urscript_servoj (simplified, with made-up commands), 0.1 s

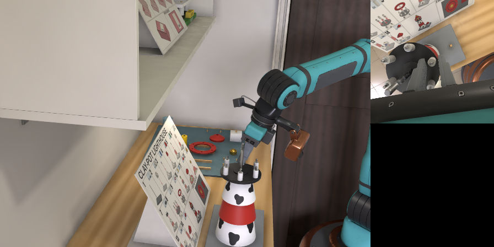R joints -71 0 96 -18 74 -115, 335 579 1004, 33 5 -94, 16 -99 0, 23. Camera -151 1630 1557, 51 -78 -37, -83 -56 3
servoj([-1.2318, 0.0057, 1.6795, -0.3125, 1.2975, -2.0074])
rq_move(203)

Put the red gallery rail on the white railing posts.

servoj([-1.2326, 0.0057, 1.6475, -0.3100, 1.3281, -2.0167])
